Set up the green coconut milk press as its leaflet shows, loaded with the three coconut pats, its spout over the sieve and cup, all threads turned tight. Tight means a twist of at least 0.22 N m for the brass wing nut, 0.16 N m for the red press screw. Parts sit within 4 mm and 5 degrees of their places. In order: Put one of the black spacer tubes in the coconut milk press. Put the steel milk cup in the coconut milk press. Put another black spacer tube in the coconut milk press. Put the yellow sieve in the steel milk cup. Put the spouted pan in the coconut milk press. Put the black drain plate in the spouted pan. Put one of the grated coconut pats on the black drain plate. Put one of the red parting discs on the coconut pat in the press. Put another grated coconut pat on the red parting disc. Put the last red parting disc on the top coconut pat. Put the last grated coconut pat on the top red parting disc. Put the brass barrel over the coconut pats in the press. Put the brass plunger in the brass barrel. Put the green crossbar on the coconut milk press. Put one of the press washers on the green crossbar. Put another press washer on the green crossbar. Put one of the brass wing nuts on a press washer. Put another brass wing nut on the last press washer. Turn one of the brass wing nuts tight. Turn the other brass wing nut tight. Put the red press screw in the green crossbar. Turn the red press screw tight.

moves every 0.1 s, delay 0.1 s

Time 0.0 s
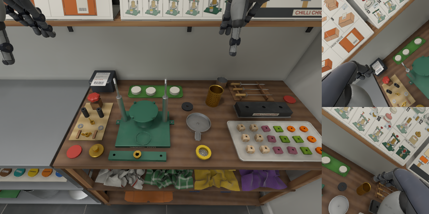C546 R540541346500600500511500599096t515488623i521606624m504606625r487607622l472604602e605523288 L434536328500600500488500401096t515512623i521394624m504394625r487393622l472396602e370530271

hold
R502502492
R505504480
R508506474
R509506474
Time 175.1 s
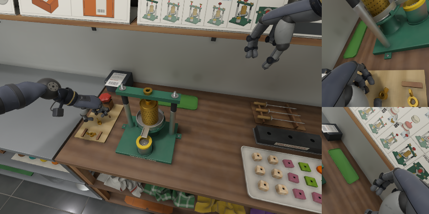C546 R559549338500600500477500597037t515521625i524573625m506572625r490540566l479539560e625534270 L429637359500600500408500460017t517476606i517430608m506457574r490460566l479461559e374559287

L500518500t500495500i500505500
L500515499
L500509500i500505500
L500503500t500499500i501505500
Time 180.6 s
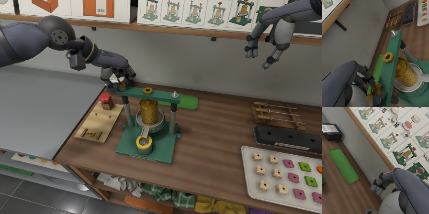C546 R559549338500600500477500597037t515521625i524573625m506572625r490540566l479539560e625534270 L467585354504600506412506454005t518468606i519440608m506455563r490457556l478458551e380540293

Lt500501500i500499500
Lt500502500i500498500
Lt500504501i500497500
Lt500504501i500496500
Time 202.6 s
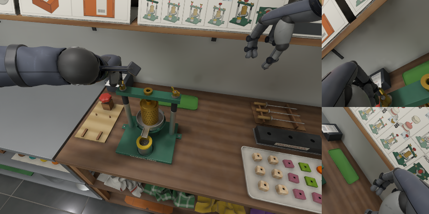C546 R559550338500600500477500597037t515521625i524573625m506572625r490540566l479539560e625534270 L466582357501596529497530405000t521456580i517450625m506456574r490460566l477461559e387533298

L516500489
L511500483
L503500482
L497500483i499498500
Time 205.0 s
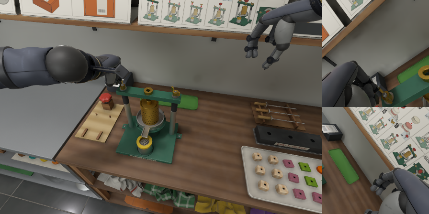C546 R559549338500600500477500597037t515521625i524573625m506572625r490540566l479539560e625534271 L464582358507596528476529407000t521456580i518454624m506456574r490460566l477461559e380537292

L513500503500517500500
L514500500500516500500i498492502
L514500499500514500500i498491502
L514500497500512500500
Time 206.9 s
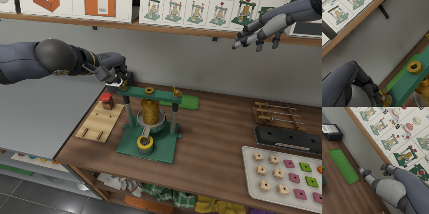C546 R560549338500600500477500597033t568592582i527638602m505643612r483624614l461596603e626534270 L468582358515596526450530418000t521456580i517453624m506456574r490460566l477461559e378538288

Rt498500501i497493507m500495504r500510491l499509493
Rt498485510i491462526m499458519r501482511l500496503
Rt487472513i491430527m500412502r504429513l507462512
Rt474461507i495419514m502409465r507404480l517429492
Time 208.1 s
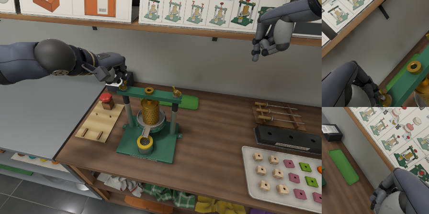C546 R557550339499600502477498597000t521545580i517551625m506544575r490540566l478539560e624534272 L467582358515596525450530419000t521456580i517450625m506456574r490460566l477461559e376539287

R465520504511503502500e492499512 L495487500
R458521503512503502500i500497499 L492479500499500500500i500501500
R455522503511503502500 L490478502498500501500i501507498
R456523503508502502500 L483492512494500504500i501509498
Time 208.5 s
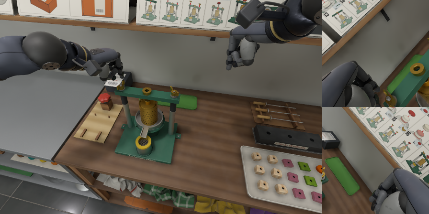C546 R540559341497599517482483597000t521545580i517548624m506543575r490540566l478539560e618534280 L463575358515596524449529419000t521456580i516444627m506456574r490460566l477461559e374537284

R459524504506502501500i500501500 L476511522490500506500e505495506
R462524504505502501500 L474528526488500507500e507497510
R464522503504501501500 L475536525489500507500
R472518501503501501500 L476540523492500506500
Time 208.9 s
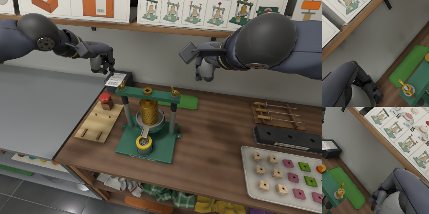C546 R522569342496597525485474595000t521544580i518546624m506543575r490540566l478539560e606536292 L453582366506599510447512416000t521456580i517452625m506456574r490460566l477461559e377536288

R482513501503501501500i500502501 L477541522494500504500
R492507500502501500500 L478541521496500503500
L478541521498500502500
L477540520499500501500e504512508
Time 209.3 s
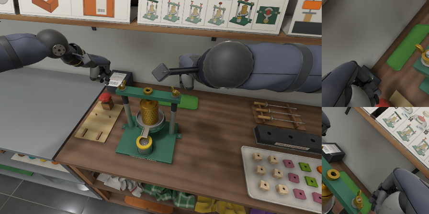C546 R515574343496596529487471595000t521544580i518547624m506543575r490540566l478539560e602537296 L443600375501600501447501415000t521456580i517452625m506456574r490460566l477461559e380542293

L478538519
L483530515500500501500
L489521509
L494510505
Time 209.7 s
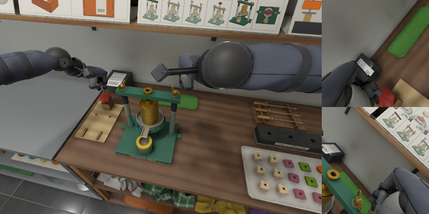C546 R516574343496596529486471595000t521544580i518548625m506543575r490540566l478539560e602537296 L435615383500600500447500415000t521456580i517452625m506456574r490460566l477461559e382547297

hold
hold
hold
R500508500
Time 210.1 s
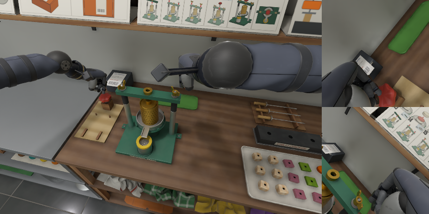C546 R516574343496596529486471595000t521544580i518548625m506543575r490540566l478539560e602537296 L434617383500600500447500415000t521456580i517452625m506456574r490460566l477461559e382547297

R500515500
R500517500
R499514498
R495508491
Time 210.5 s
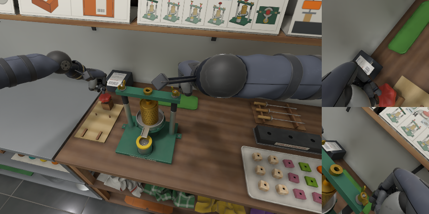C546 R515580343496596529487471595000t521544580i518548625m506543575r490540566l478539560e602541297 L434617383500600500447500415000t521456580i517452625m506456574r490460566l477461559e382547297

R490503485
R485501489
R480500497
R480500506
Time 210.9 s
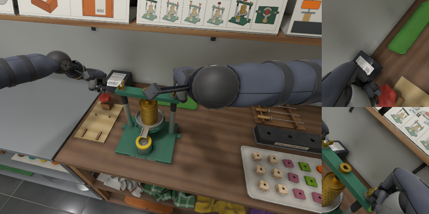C546 R510581339496596529487471595000t521544580i518548624m506543575r490540566l478539560e596540301 L433616383499600500447500415000t521456580i517452625m506456574r490460566l477461559e381547297

R484500513 L498501500
R494501518
R504500518i499502501 L501500500
R512500514i499504501
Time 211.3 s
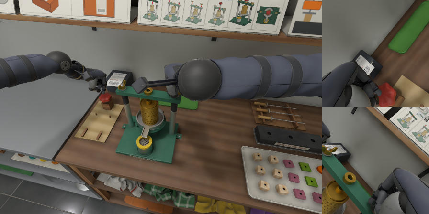C546 R507581345496596529486471595000t521544580i518544623m506543575r490540566l478539560e594541302 L433617383500600500447500415000t521456580i517452625m506456574r490460566l477461559e382547297

R516500509i498505502
R518500501i499504501
R520500494i499502501
R516500487i499501501
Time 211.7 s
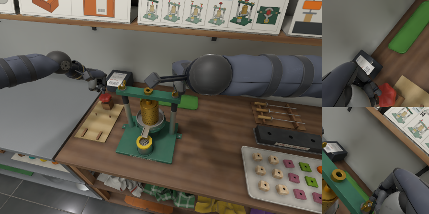C546 R514581346496596529486471595000t521544580i517550625m506543575r490540566l478539560e600541298 L434617383500600500447500415000t521456580i517452625m506456574r490460566l477461559e382547297

R509500483i500498500
R499500482i500498499
R492500484
R485500490i500496499
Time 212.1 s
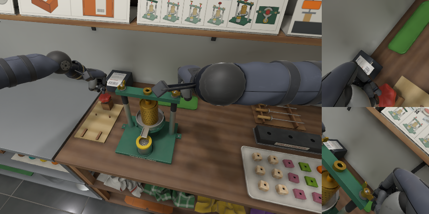C546 R515581340496596529487471595000t521544580i516552626m506543575r490540566l478539560e601541298 L433617383500600500447500415000t521456580i517452625m506456574r490460566l477461559e382547297

R481499496
R479500503
R480499511
R489500516
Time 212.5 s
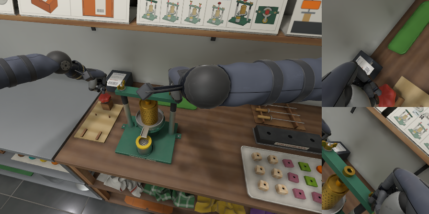C546 R507581341496596529487471595000t521544580i518546624m506543575r490540566l478539560e594540302 L434617383500600500447500415000t521456580i517452625m506456574r490460566l477461559e382547297

R498500518 L500500500
R509501516i499504501
R515500512 L501500500
R519501505 L501500500
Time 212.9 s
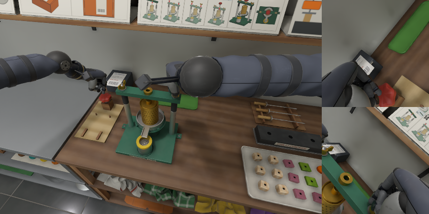C546 R509581347496596529486471595000t521544580i518545623m506543575r490540566l478539560e596541301 L434617383500600500447500415000t521456580i517452625m506456574r490460566l477461559e382547297

R520501498i499505502
R517500490i499506502
R512500484
R504500481i500498499
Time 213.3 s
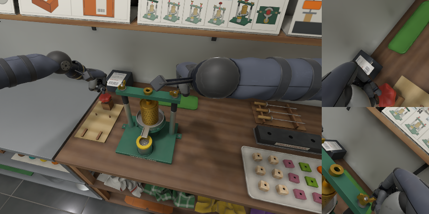C546 R516582344496596529487471595000t521544580i516553626m506543575r490540566l478539560e602542297 L434617383500600500447500415000t521456580i517452625m506456574r490460566l477461559e382547297

R495500482i500497499
R487500487i500497499
R482500493i500498499
R481500501
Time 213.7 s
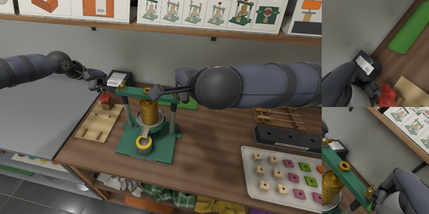C546 R512582339496596529487471595000t521544580i517548624m506543575r490540566l478539560e598541299 L434617383499600500447500415000t521456580i517452625m506456574r490460566l477461559e382547297

R482500509
R487500515i500501500
R494500518 L499500500
R504500517i499504501 L500500500
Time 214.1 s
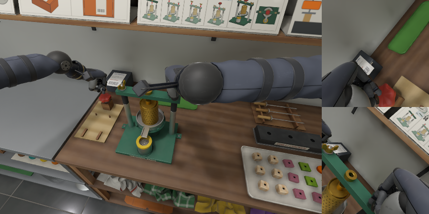C546 R506582344496596529486471595000t521544580i518544623m506543575r490540566l478539560e593541303 L434617383500600500447500415000t521456580i517452625m506456574r490460566l477461559e382547297

R512500514i499506502
R518500508
R520500501i499506502
R519500493i499504501
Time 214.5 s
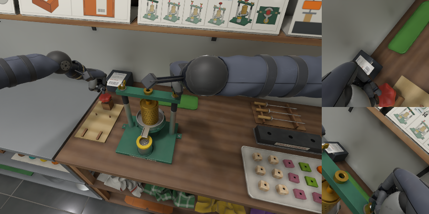C546 R512582347496596529486471595000t521544580i517548624m506543575r490540566l478539560e599542299 L434617383500600500447500415000t521456580i517452625m506456574r490460566l477461559e382547297

R515501486i499503501
R507500482
R498500481
R490500485
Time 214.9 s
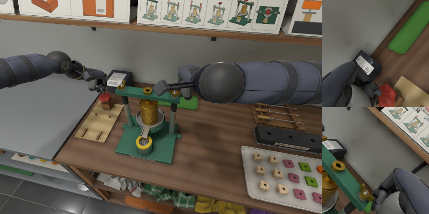C546 R515582341496596529487471595000t521544580i516553626m506543575r490540566l478539560e602542297 L434617383500600500447500415000t521456580i517452625m506456574r490460566l477461559e381547297

R484500490
R481500498
R478500505i500496499
R482500513i500497499 L497501500
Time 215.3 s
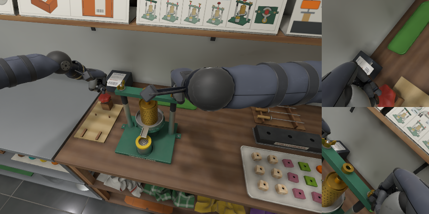C546 R509582340496596529487471595000t521544580i517547624m506543575r490540566l478539560e595541302 L434616383499600500447500415000t521456580i517452625m506456574r490460566l477461559e381547297

R490500518
R501500518
R509500516i499504501 L502499501
R508500510
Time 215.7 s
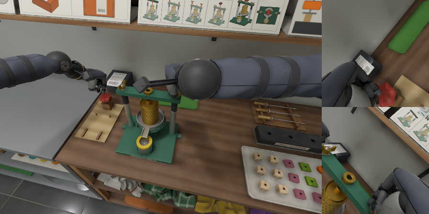C546 R508582347496596529486471595000t521544580i518544623m506543575r490540566l478539560e594541302 L434616383500600500447500415000t521456580i517452625m506456574r490460566l477461559e382547297

Ri499506502
hold
Ri499506502
R503500500
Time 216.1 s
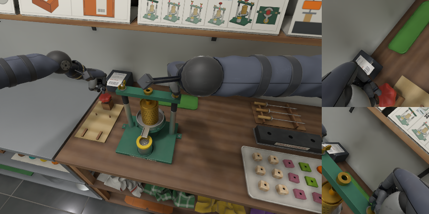C546 R508582347496596529486471595000t521544580i517548624m506543575r490540566l478539560e595542302 L434617383500600500447500415000t521456580i517452625m506456574r490460566l477461559e382547297

R510500500
R516501500i499505502
R518501495
R516500488i499503501
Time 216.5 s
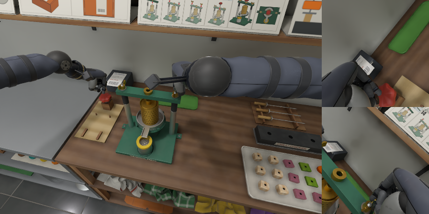C546 R514582347496596529487471595000t521544580i516554626m506543575r490540566l478539560e600542299 L434617383500600500447500415000t521456580i517452625m506456574r490460566l477461559e382547297

R510500483i500499500
R504500482
R498500485i501495498
R494500490i501494498
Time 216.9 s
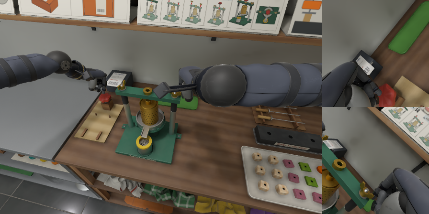C546 R516582340496596529487471595000t521544580i516556627m506543575r490540566l478539560e603542297 L434617383500600500447500415000t521456580i517452625m506456574r490460566l477461559e382547297

R495500497i501494498
R497499501500501500500i501492498
R495499499500507500500i501492498
R491499496500513500500i501492498
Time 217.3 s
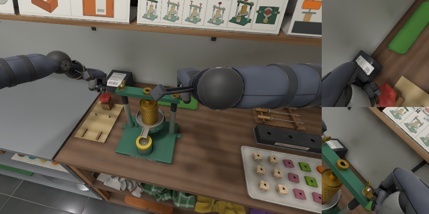C546 R514582340497596529491471595000t521544580i517552626m506543575r490540566l478539560e599541299 L433616383499600500447500415000t521456580i517452625m506456574r490460566l477461559e381547297

R488499495500516500500i501492497
R487499496501516500500i502491496e465490515
R487499497501516500500e465486513
R485499499500515500500i501492497e464482510
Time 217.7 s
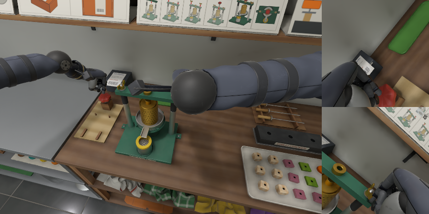C546 R511582339504596529515470594000t521544580i517548624m506543575r490540566l478539560e586538305 L433616383499600500447500415000t521456580i517452625m506456574r490460566l477461559e381547297

R484499502500514500500i501492497e466479507 L498500499
R484499503500512500500i502490496e469480504 L497501499
R484499504500509500500i502490496e474486503
R485499505500507500500i502489495e479490502 L496502500
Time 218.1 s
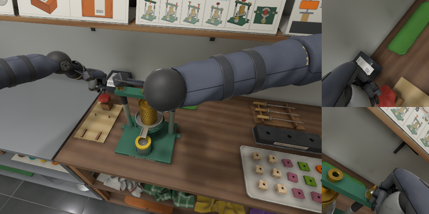C546 R509583340510596528533471590000t521544580i517546624m506543575r490540566l478539560e574530307 L433616383499600500447500415000t521456580i517452625m506456574r490460566l477461559e380548297

R485499505i502489495e485493501
Ri502489495 L496502501500499499500
hold
Ri502489495
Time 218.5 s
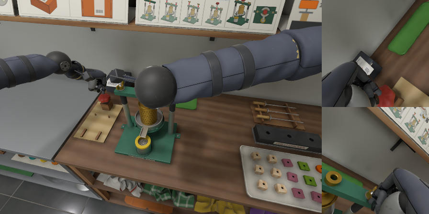C546 R508582340511596527536471588000t521544580i518544623m506543575r490540566l478539560e571529307 L433616383499600501448500415000t521456580i517452625m506456574r490460566l477461559e380548297

hold
R486499503500499500500i502490495
Ri502491496
hold
L496502502t500500507i499492502m500500504
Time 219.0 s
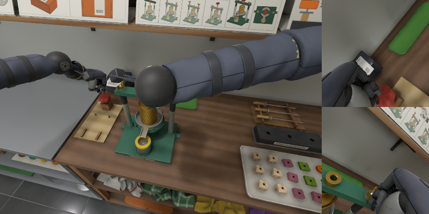C546 R509582340512596527537471588000t521544580i518544623m506543575r490540566l478539560e572529307 L433616383499600501448500415000t521456580i517452625m506456574r490460566l477461559e380548297

Ri501493496 L497502502t498509529i500477504m499498520
Lt496533542i502459503m499477542l501500500
Lt495551534i506455499m500446545
R486499503i501494497 Lt497544515i504471497m501448528
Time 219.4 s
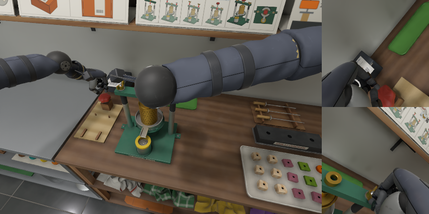C546 R508582340511596527537471588000t521544580i518544622m506543575r490540566l478539560e571529307 L433616384499600501448500415026t518474618i518420629m505446608r490460566l478461559e380548297

Ri501494498 Lt499527500i505485497m501465508l501500500
Lt500511497i503491497m501483499
Ri502492496 Lm500491500
Ri502490495
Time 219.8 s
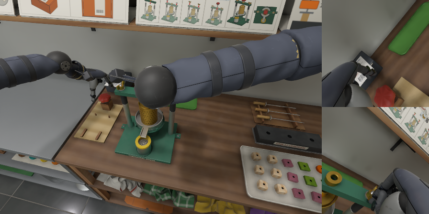C546 R508582340512596527537471588000t521544580i518546624m506543575r490540566l478539560e572529307 L433616384499600501448500415096t516511623i523399626m506397625r490460566l479461559e380548297

Lm500498500
Ri500491496 Lt500494502i501500500m500502500
Ri500492496 L494503501t500483502i500508500m500511500
Ri501491496 Li500509500m500512500
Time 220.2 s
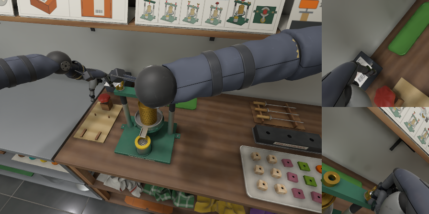C546 R509582340512596527537471588000t521544580i518543622m506543575r490540566l478539560e571529307 L433616383499600501448500415096t516509624i524400626m506395625r490460566l479461559e380548297

Lt499489500i500507499m500511500
Ri502491496 Lt499498499i500506499
Ri502491496 Lt500498500i500503500m500505500
L496502501t500499500i500503500m500505500
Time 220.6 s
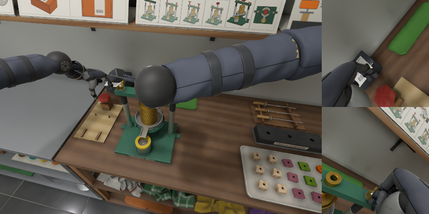C546 R508582340512596527537471588000t521544580i518544623m506543575r490540566l478539560e571529307 L433616383499600501448500415071t515495624i524411626m506408625r490460566l479461559e380548297

Lt500494500i500501500m500502500
Lt500499500m500501500
Ri502492496 Lt500497500i500501500m500503500
Lt500502500m500501500
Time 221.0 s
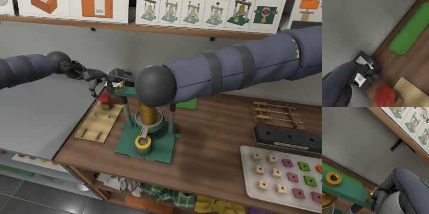C546 R509582340512596527537471588000t521544580i518544623m506543575r490540566l478539560e572529307 L433616383499600501448500415064t515492625i523412626m506413625r490460566l479461559e380548297

Ri501492496
Ri501493497
Ri500495497
Ri497497498
Ri500496498
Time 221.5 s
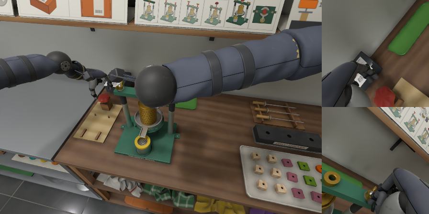C546 R508582340512596527537471588000t521543581i518543623m506543575r490540566l478539560e571529307 L433616383499600501448500415066t515493625i523413626m506413625r490460566l479461559e380548297

Ri500496498
L498503502
L496504503
Ri500497499
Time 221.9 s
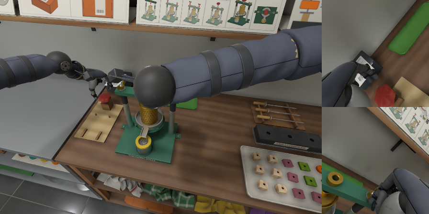C546 R508582340512596527537471588000t521544580i518544623m506543575r490540566l478539560e571529307 L433616384499600501448500415066t515493625i523413626m506413625r490460566l479461559e380548297

hold
Ri499498499
R490500504i499500499
L497503502
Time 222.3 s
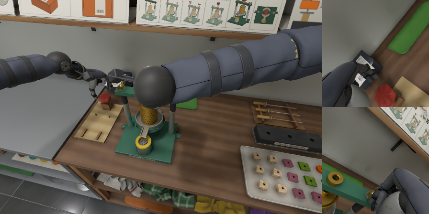C546 R508582340512596527536471588000t521544580i518544623m506543575r490540566l478539560e571529307 L433617384500600501448500415066t515493625i523413626m506413625r490460566l479461559e380548297

R495500502e500494498 L497509503499501500500
R501499499i498502500e504486494 L499517504t500498500i500502500m500503500
R504495498i498503500e506485493 L500521503t500496500i500504500m500505500
R506489497i498504501e507488493 L500518501500500499500t500496500i500504500
